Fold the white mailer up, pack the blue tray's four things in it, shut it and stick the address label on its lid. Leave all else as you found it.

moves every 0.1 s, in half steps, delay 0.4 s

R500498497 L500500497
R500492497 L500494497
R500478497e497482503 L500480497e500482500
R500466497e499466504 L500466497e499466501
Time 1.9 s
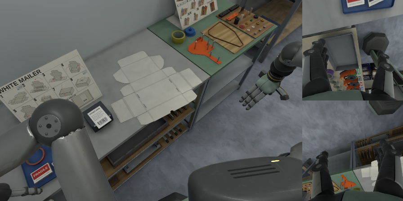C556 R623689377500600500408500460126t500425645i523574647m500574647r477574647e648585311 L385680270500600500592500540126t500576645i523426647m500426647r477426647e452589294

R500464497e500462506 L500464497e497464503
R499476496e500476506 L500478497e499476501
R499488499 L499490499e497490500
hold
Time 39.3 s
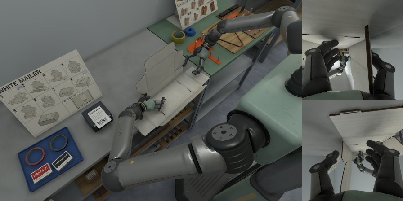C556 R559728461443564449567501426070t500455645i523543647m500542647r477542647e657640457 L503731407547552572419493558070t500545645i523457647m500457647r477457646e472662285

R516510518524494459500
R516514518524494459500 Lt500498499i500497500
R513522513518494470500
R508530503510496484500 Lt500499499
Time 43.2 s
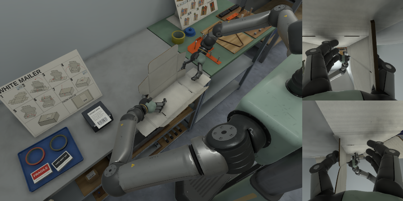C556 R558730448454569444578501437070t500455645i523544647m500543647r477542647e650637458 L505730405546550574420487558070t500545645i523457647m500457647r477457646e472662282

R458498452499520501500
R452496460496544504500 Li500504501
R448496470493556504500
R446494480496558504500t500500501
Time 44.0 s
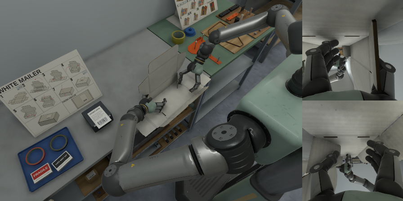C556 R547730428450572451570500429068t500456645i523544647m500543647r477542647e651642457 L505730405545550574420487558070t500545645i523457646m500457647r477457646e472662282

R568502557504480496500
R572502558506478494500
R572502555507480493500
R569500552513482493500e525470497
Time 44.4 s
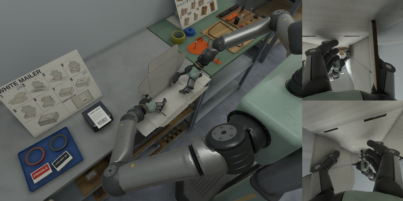C556 R542729430438571465549500413068t500457645i523544647m500543647r477542647e656643457 L504730405545550574420487558070t500545645i523457646m500457647r477457646e472662282

R572498550521486493500e534466494
R572496541527492493500e547468487
R575494524533494493500e561480482
R578494504534496494500e574484472 Li500504502
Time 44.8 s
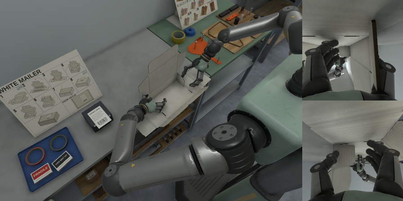C556 R558730442447575461562503421070t500455645i523544647m500543647r477542647e663637456 L504730405545550574420487558070t500545645i523457646m500457647r477457646e472662282

R574496472531500497500
R561496445525502500500
R543498429521504499500
R520498426517504500500
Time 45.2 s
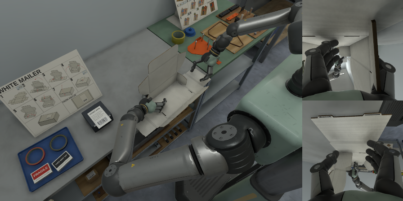C556 R575729450453585475567516428070t500455645i523544647m500543647r477542647e677632452 L504730405545550574420487558070t500545645i523457646m500457647r477457646e472662282

R479500434510502501500 Lt500498499
R448502453503502500500 L500532494503498508500
R445504496500506497500
R455502537497514497500e449490525 Lt500498500
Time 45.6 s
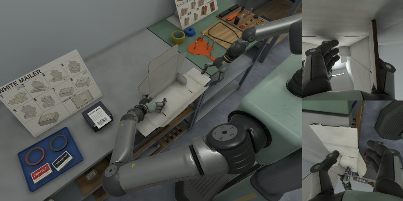C556 R587728438453588493566529431070t500455645i523544647m500543647r477542647e689633445 L505730405545550574420487558070t500545645i523457646m500457647r477457646e472662282

R459504552492524497500 Li500503502
R456506547482530499500
R449504528467536501500
R441502508459536504500
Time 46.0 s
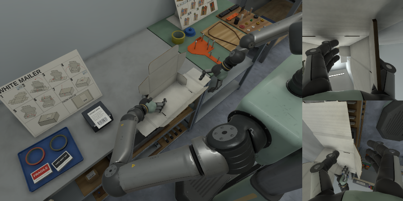C556 R578729433453588497563531429070t500455645i523544647m500543647r477542647e677633451 L505730405545550574420487558070t500544644i523457647m500457647r477457646e472662282

R443504486460518511500r500497500
R448506470467496518500 Lt500499501
R453504459475472520500
R458504452482454518500e449514511
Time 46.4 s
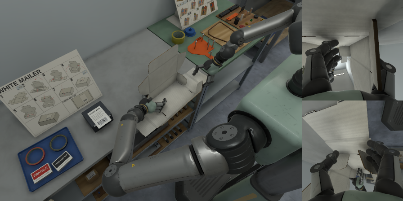C556 R567730441452587492544516411070t500455645i523544647m500543647r477545646e668634455 L505730405545550574420486558070t500544644i523457647m500457647r477457646e472662282

R465502448487444516500e432504514
R475500443492440511500 Lt500498500
R483498441493440507500
R497496449496450504500t500500499r500502500
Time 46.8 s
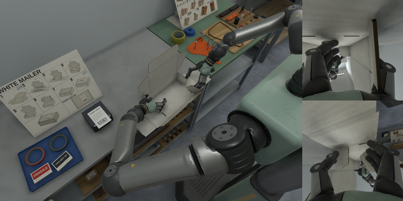C556 R556730433445577467551500414070t500455645i523544647m500543647r477542646e661639456 L504730405545550574420486558071t500545645i523457647m500457647r477457646e472662282

R531486494499488501500i500502500 Lt500498500
R558480538501524499500i500504500
R545486534501522499500 Li500504501
R516496513500508500500
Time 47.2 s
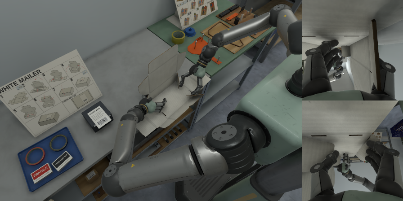C556 R551730420460570441583500444070t500455645i523540647m500543647r477542646e645638458 L504730405545550574420486558071t500545645i523457647m500457647r477457646e472662282

Ri500500499
Ri500499500 Lt500497500
hold
Rt500500501
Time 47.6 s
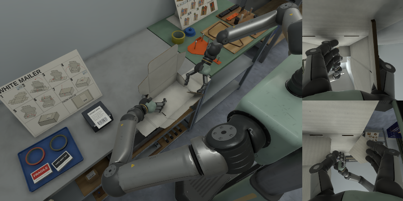C556 R560727424456571444579501439070t500455645i523543647m500543647r477542646e658636457 L505730405545550574420486558071t500545645i523458647m500457647r477457646e472662282

R513496510500508500500
R542484537501524499500r500501501
R572476552501534499500e609482468
R590480543500530500500 Le501506504
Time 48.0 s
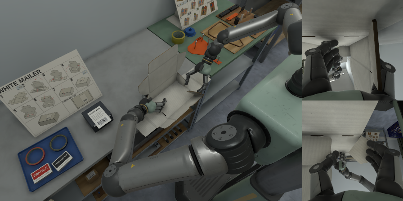C556 R560727425456571445579501438069t500455644i523543647m500543647r477543646e658636457 L504730405545550574420486558070t500545645i523457646m500457647r477457646e472662282

R599490526500518500500r500499500
R600502502499502501500 Li500504502
R599512483497490503500
R603516476496486501500i500501500 Lt500498499
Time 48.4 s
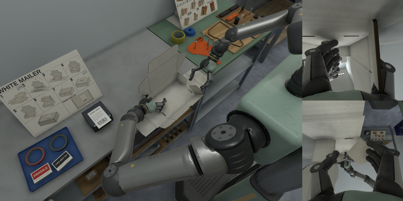C556 R571724433447571454566501425070t500455645i523542647m500543647r477544647e678634451 L504730405545550574420486558070t500544645i523457646m500457647r477457646e472661282

R585512477499488501500
R544506487
R508502497499496499500 Lt500499500
R496500501499498499500
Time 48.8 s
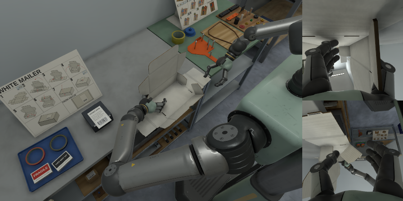C556 R594724433446570454566501425070t500455645i523542647m500543647r477543647e696634440 L504730405545550574420486558070t500544645i523457646m500457647r477457646e472661282

hold
Rt500486499i500491500m500488500r500513499
Rm500493502
Rm500485498r500511499
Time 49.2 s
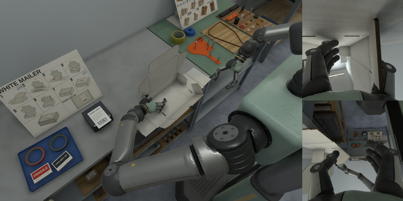C556 R602726430448570451569501428069t500455645i523543647m500543647r477543647e699635438 L505730405545550574420486558070t500544644i523457647m500457647r477457646e472661282

Rt500493500i500497500m500486498r500506500
Rm500486497
Rm500486496 Lt500499501
Rm500486496 Li500503501
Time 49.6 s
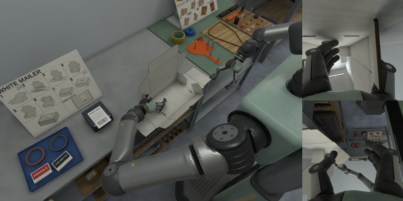C556 R602726430448570451569500428072t500445645i523536647m500535648r477553646e699635438 L505730405545550574420486558070t500545644i523457647m500457647r477457646e472661283

Rm500487495 Lt500498501
Rm500487494
Rm500488494
Rm500488493 Lt500498500
